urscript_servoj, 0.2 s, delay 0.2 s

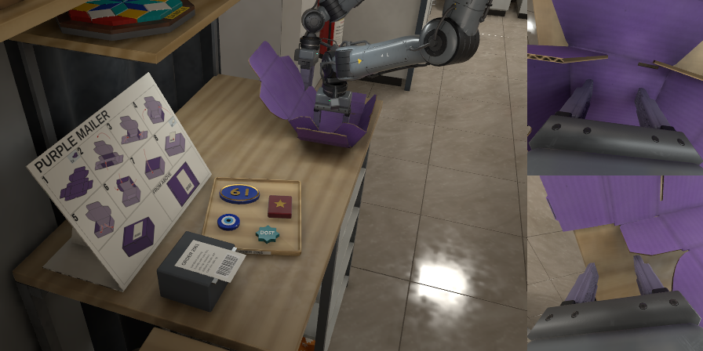R joints 37 -5 -6 17 -21 -52 17, 523 -104 31, -3 22 -97, -12 97 22, 60. L joints 3 7 -29 69 -20 -67 -35, 363 115 15, 0 0 -100, 99 13 0, 70. Torso joints 759. Base. Camera 16 1374 771, 33 -74 -58, -91 -41 1
servoj([0.6423, -0.0811, -0.1080, 0.2909, -0.3704, -0.9038, 0.3030]) # right
rq_move(93) # right
servoj([0.0538, 0.1243, -0.5062, 1.2064, -0.3529, -1.1722, -0.6081]) # left
rq_move(64) # left
set_torso([0.759])
set_base([0.000, 0.000, 0.0000])

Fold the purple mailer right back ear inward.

servoj([0.5593, -0.0237, -0.2191, 0.4555, -0.5255, -0.9030, 0.5136]) # right
servoj([0.0611, 0.1234, -0.5232, 1.1700, -0.3366, -1.1441, -0.6104]) # left
rq_move(66) # left
set_torso([0.758])
set_base([0.000, 0.000, -0.0001])
